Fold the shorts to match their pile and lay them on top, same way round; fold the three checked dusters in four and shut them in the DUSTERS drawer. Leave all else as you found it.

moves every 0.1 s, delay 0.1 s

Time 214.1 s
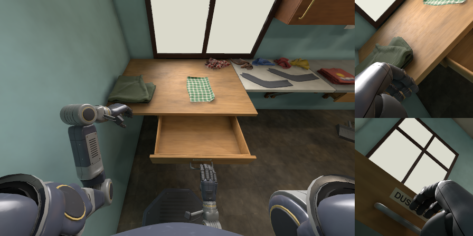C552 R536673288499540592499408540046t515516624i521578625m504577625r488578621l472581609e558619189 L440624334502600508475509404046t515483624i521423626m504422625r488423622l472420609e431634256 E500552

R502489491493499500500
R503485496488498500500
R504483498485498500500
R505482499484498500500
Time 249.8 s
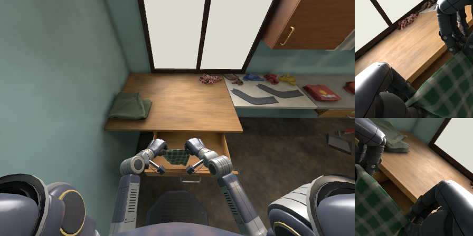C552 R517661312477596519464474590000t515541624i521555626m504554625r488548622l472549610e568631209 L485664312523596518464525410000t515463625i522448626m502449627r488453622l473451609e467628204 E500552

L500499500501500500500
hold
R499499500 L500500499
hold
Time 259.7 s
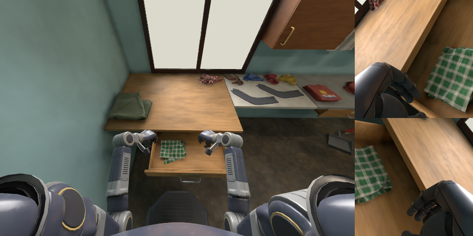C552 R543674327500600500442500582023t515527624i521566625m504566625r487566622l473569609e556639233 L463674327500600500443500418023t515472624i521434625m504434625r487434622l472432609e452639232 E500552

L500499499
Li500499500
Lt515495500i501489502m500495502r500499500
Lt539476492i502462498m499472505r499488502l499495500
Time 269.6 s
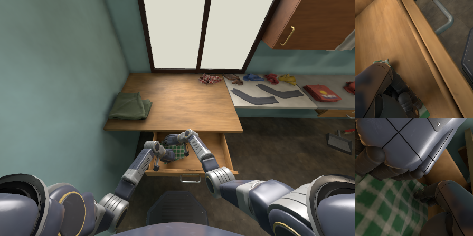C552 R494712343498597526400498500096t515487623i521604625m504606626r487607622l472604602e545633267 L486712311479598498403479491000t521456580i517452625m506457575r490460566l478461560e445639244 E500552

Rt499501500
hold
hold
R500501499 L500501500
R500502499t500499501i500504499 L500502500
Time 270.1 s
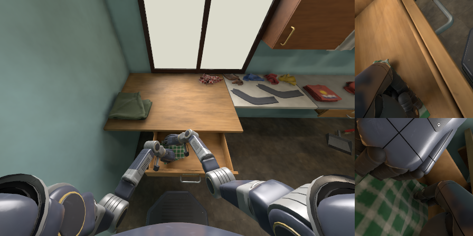C552 R494712343498597526400498500096t515488623i521603625m504606626r487607622l472604602e545633267 L486712311479598498403479491000t521456580i517452625m506457575r490460566l478461560e445639244 E500552

Ri500505499 L500502499
Rt501500500
Li500498501
hold
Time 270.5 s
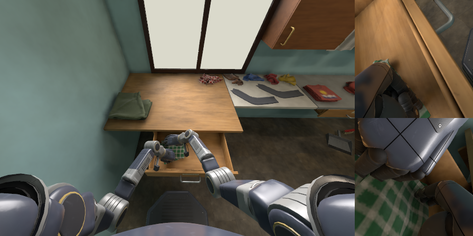C552 R494712343498597526400498500096t514488623i521606624m504606626r487607622l472604602e544633268 L486713311479598498403479491000t521456580i517454624m506457575r490460566l478461560e445639244 E500552

R500501499
R500502499
R500503499t502500501 Li499497501
hold
Rt502501501
Li499496501
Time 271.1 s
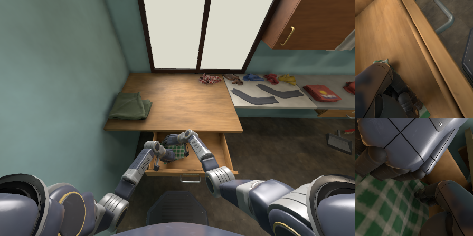C552 R494713344498597526400498500096t515486623i521606624m504606626r487607622l472604602e544632268 L486713312479598498403479491000t521456580i517453624m506457575r490460566l478461560e445639244 E500552

Rt502502501
R501503499
Rt502503501i501501500 L499501499
L497501499i499495502
L494501500
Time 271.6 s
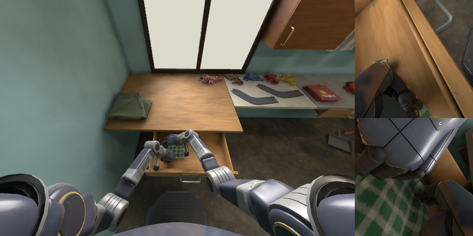C552 R494713344498597526400498500096t515487623i521607624m504606626r487607622l472604602e544632268 L486713312479598498403479491000t521456580i517453624m506457575r490460566l478461560e445639244 E500552

Ri500499500 L493501500
L492502500i499496501
Rt501504501i500498501 L492502500
L492502500
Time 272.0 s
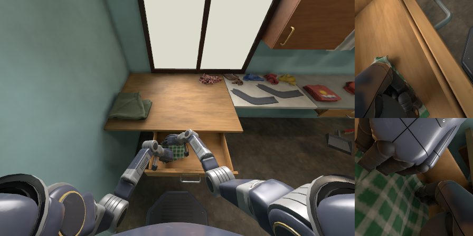C552 R494713344498597526400498500096t515487623i521608623m504606626r487607622l472604602e544632268 L483713312479598498403479491000t521456580i517451625m506457575r490460566l478461560e445639244 E500552

L492502500i500498501
Ri500497501 L492503500i500499500
L491503500
L491502500
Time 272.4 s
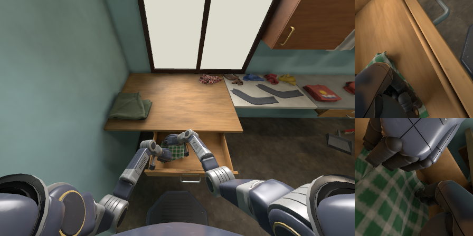C552 R494713344498597526400498500096t515487622i521607624m504606626r487607622l472604602e544632268 L480713313479598498403479491000t521456580i517452625m506457575r490460566l478461560e445639244 E500552

Rt502505502i500497501 L492502500
L494502500i499499501
Ri500496502 L495502499
Li499500500
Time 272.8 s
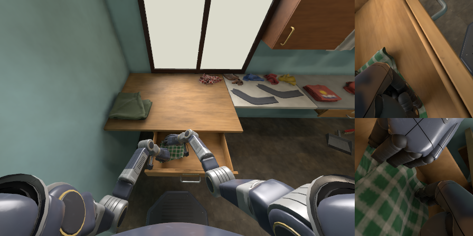C552 R494713344498597526400498500096t515487623i521607624m504606626r487607622l472604602e544632268 L477713313479598498403479491000t521456580i517451625m506457575r490460566l478461560e445639243 E500552

Rt501505501 Li500500499
hold
hold
Li499500500
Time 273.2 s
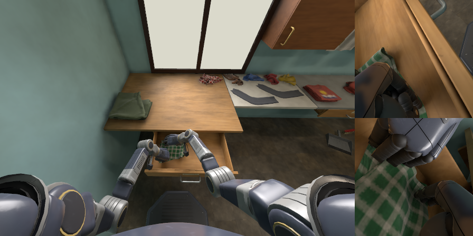C552 R494712344498597526400498500096t515488623i521605624m504606626r487607622l472604602e544632268 L477713313479598498403479491000t521456580i517452624m506457575r490460566l478461560e445639243 E500552

Li500501500
R501503498 L499501499i500502500
R501499498 L499497499i501505498
R501495497t501504501i500499500 L499493499i501507497
R500488497 L500487499i500502500
R500482497t500499500i500503499 L501482498i499496502
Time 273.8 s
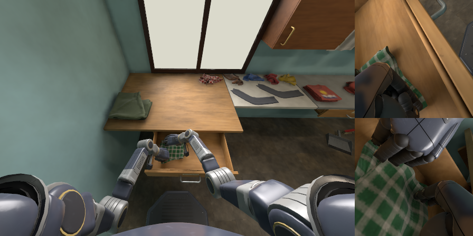C552 R494711343498597526400498500096t516491624i521602626m504606626r487607622l472604602e545633267 L477711312479598498403479491000t521456580i518457622m506457575r490460566l478461560e445639242 E500552

R500480496t499496500i500505499 L501480498
R500479497i500505498 L500480499
R500480498i500503499 L500480500
R501480498t500499500 L500480500
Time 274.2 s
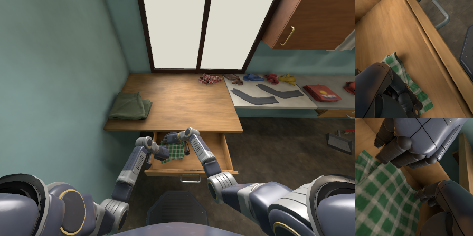C552 R494703342498597526400498500096t515488623i521604625m504606626r487607622l472604602e546635263 L477703312479598498403479491000t521456580i518454624m506457575r490460566l478461560e446639240 E500552

R505480496499504500500 L499480500500497499500
R511479494497508500500 L497479500501494497500
R516478493496511500500 L496478501501492497500
R519477493495514500500 L495478502500490496500
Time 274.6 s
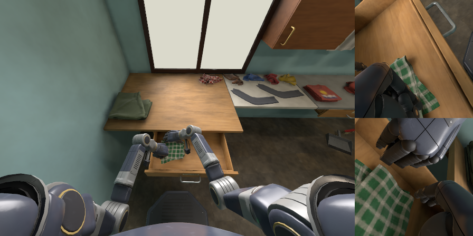C552 R497694340500597524400498506096t515488623i521606624m504606626r487607622l472604602e548636258 L476694313481598498403481486000t521456580i518454624m506457575r490460566l478461560e447639238 E500552

R520478493494515500500 L495478502501489496500
R520479493495514500500 L495478502501489496500
R523481492495514501500 L493481503501488496500
R526485491495514502500 L490485505501488496500
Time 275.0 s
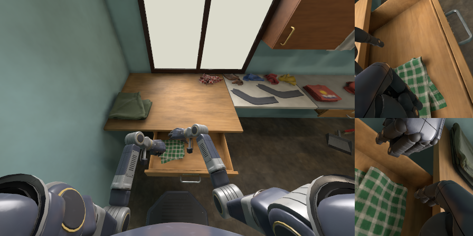C552 R505684338504599516404499527096t515488623i521606624m504606626r487607622l472604602e551638252 L474684314488599497405487470000t521456580i518454624m506457575r490460566l478461560e449639236 E500552

R529488490496514502500 L488489506501487497500
R532491490496514502500 L486491507502486498500
R533492489496513502500 L486492507502487498500
R532492489496513502500 L486492507502487497500
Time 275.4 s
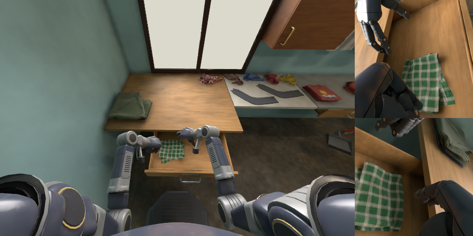C552 R518679334503600508412499548096t515488623i521606624m504606626r487607622l472604602e554639245 L469679317494600497413493452000t521456580i518454624m506457575r490460566l478461560e451639234 E500552

R532492489496513502500 L487492507502486497500
R532492489496513502500 L487492507502487497500
R526493491497511501500 L489493506502489498500
R519495493498508501500 L492494504501492499500
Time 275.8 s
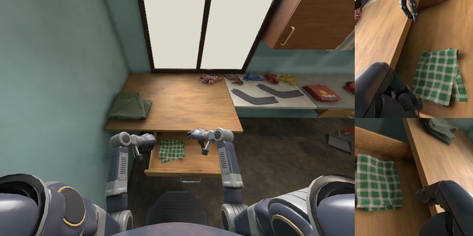C552 R533675329501600502424499565096t515488623i521606624m504606626r487607622l472604602e555639238 L463675320499600499424498435000t521456580i518454624m506457575r490460566l478461560e453639232 E500552

R510497496 L495497502
R503499498500501500500 L498499500500499500500
R500500500 L500500499
hold
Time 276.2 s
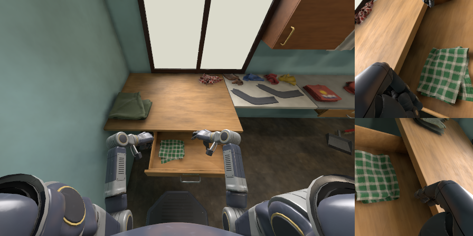C552 R538674327500600500429499570096t515488623i521606624m504606626r487607622l472604602e555639236 L461674322500600500430500429000t521456580i518454624m506457575r490460566l478461560e453639232 E500552

hold
L503502497500503501500
L506504495499507502500
L510506492498511503500
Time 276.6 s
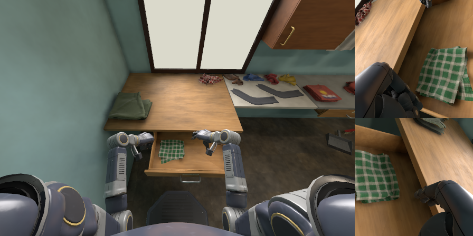C552 R538674327500600500429500570096t515488623i521606624m504606626r487607622l472604602e555639236 L462674321499600499427499431000t521456580i518454624m506457575r490460566l478461560e453639232 E500552

L513507491498514503500
L514508490498515504500
L514509490498515504500
L514509490498515504500
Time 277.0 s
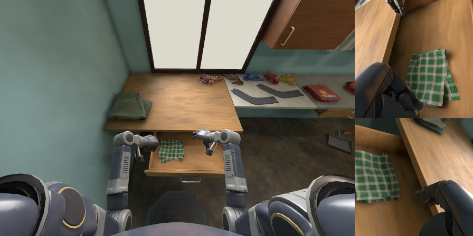C552 R538674327500600500429500570096t515488623i521606624m504606626r487607622l472604602e555639236 L467678317493600497415492448000t521456580i518454624m506457575r490460566l478461560e452639233 E500552

L514509490498515504500
L514509489498515504500
L513509489498515504500
L511513492498512503500
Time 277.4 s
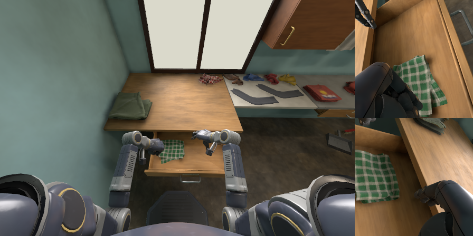C552 R538674327500600500429500570096t515488623i521606624m504606626r487607622l472604602e555639236 L473682313486599496406485470000t521456580i518454624m506457575r490460566l478461560e450639235 E500552

L508518495499509502500
L505523497500507502500
L504525499500505501500
L503525500500504501500
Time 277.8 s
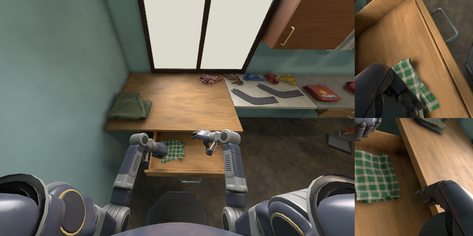C552 R538674327500600500429500570096t515488623i521606624m504606626r487607622l472604602e555639236 L476691311481598497403481483000t521456580i518454624m506457575r490460566l478461560e449639237 E500552

L503525499500504501500
L503526499500504501500
L503525499500503501500
L502520499501502501500
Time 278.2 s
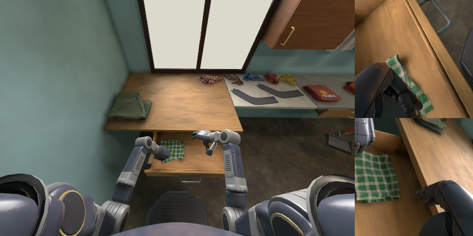C552 R538674327500600500429500570096t515488623i521606624m504606626r487607622l472604602e555639236 L477703311480598497403479490000t521456580i518454624m506457575r490460566l478461560e447639239 E500552

L501514499501501500500
L500510499
L500509499
L500509499
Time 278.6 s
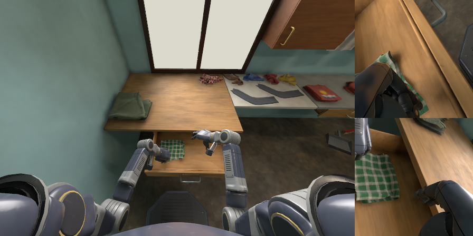C552 R538674327500600500429500570096t515488623i521606624m504606626r487607622l472604602e555639236 L478709311479598498403479491000t521456580i518454624m506457575r490460566l478461560e447639240 E500552

L500508500
L499506502
L498503504e493499507
L498501505
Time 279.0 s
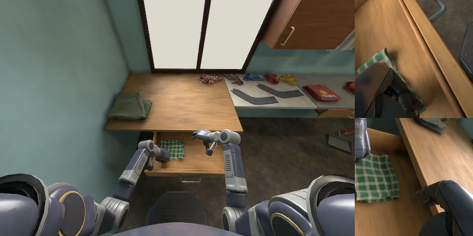C552 R538674327500600500429500570096t515488623i521606624m504606626r487607622l472604602e555639236 L478713312479598498403479491000t521456580i518455624m506457575r490460566l478461560e446639242 E500552

L497500506
L498500506
L498500506
L497500507
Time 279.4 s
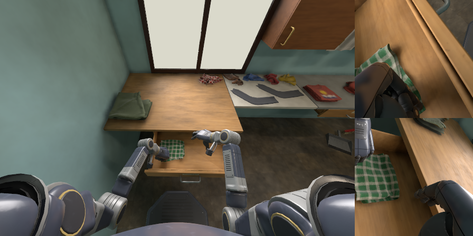C552 R538674327500600500429500570096t515488623i521606624m504606626r487607622l472604602e555639236 L477713315479598498403479491000t521456580i518455623m506457575r490460566l478461560e444638245 E500552

L497500507i499497501
L498500505
L499500503i499496501
L499500501i499496501
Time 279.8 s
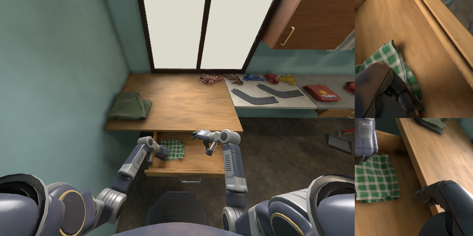C552 R538674327500600500429500570096t515488623i521606624m504606626r487607622l472604602e555639236 L476713318479598498403479491000t521456580i518455624m506457575r490460566l478461560e442638248 E500552

hold
Li499495502
hold
Li499495502
L500497499i499494502
L500494498
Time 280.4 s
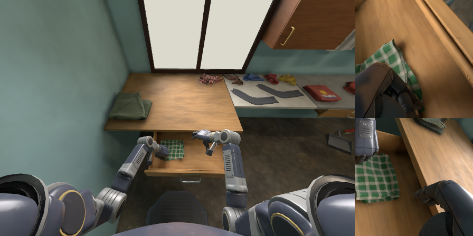C552 R538674327500600500429500570096t515488623i521606624m504606626r487607622l472604602e555639236 L475713318479598498403479491000t521456580i517453624m506457575r490460566l478461560e442638249 E500552

L500489498i500498501
L500485497i500502499
L500484497i500503499
L500483497i500503499
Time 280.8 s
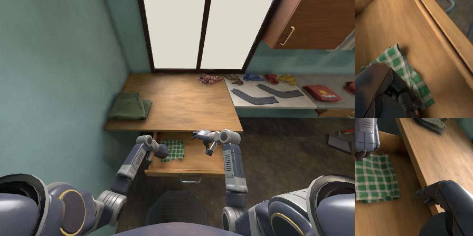C552 R538674327500600500429500570096t515488623i521606624m504606626r487607622l472604602e555639236 L475708317479598498403479491000t521456580i517450625m506457575r490460566l478461560e443638247 E500552

L499479498500497499500
L498474499500493497500
L497471499501491496500
L496471499501490496500
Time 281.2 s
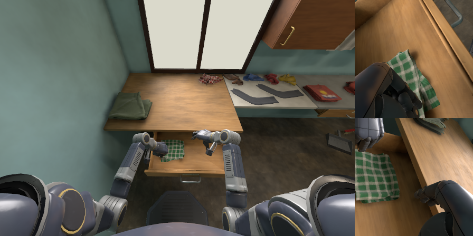C552 R538674327500600500429500570096t515488623i521606624m504606626r487607622l472604602e555639236 L475697317483598497403482484000t521456580i517452624m506457575r490460566l478461560e444639243 E500552

L497470499500490496500
L497470500500490497500
L495474501501489497500
L493478503502487497500
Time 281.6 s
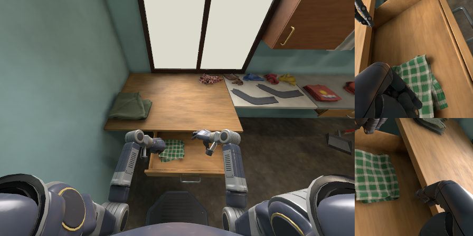C552 R538674327500600500429500570096t515488623i521606624m504606626r487607622l472604602e555639236 L474684317488599496406488468000t521456580i517452624m506457575r490460566l478461560e447639239 E500552

L491481505502486497500
L489484507502484497500
L488486508502483497500
L489486507502484497500
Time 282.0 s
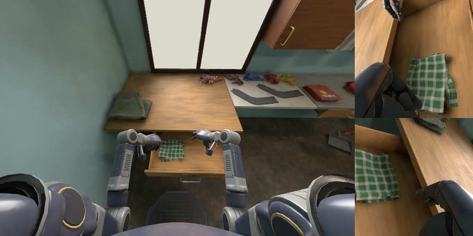C552 R538674327500600500429500570096t515488623i521606624m504606626r487607622l472604602e555639236 L469676320494600498416494447000t521456580i517452624m506457575r490460566l478461560e450639236 E500552

L489486507502484497500
L489486507502484497500
L490488506501486498500
L493492504501490499500
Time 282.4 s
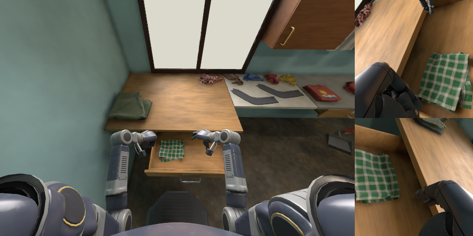C552 R538674327500600500429500570096t515488623i521606624m504606626r487607622l472604602e555639236 L465670323499600499431499428000t521456580i517452624m506457575r490460566l478461560e452639234 E500552

L497496502501495500500
L499498500
L500499499500500500500
hold
hold
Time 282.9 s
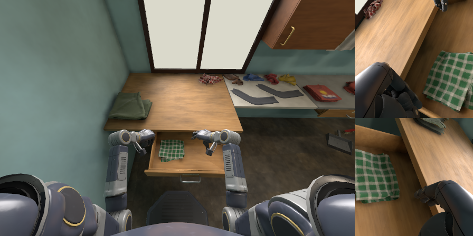C552 R538674327500600500429500570096t515488623i521606624m504606626r487607622l472604602e555639236 L463669324500600500436500423000t521456580i517452624m506457575r490460566l478461560e452639233 E500552

Lt500500506i499492502m500500502
Lt498507527i499474505m499499518r500502511l500501504
Lt496530542i500459503m498480540r499490538l501501523
Lt495548536i504453498m498446546r498462553l498479545
Lt496550517i505469496m499446531r498436542l493444541
